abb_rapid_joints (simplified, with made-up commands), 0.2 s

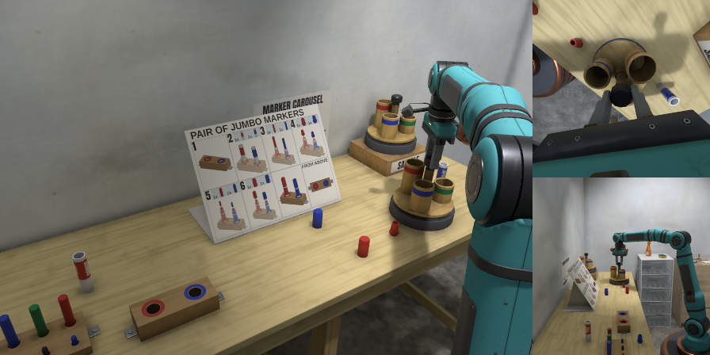R joints 46 11 85 0 84 79, 559 -509 972, 0 0 -100, 83 -56 0, 34. Camera -35 424 1483, 73 -48 -49, -55 -83 0
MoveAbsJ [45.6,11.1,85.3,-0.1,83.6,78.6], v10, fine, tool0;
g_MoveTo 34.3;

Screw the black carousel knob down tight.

MoveAbsJ [45.6,11.0,85.5,0.0,83.1,112.1], v10, fine, tool0;
g_MoveTo 24.6;
